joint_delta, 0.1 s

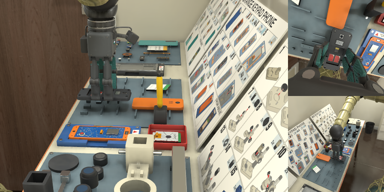R joints 95 31 70 121 -95 -73 90, 569 -4 61, 0 0 -100, -1 -100 0, 52. Torso joints 681. Base. Camera 726 -852 404, -7 92 -39, 100 7 0

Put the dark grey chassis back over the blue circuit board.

R516551492520507497465490 T491 B500500500
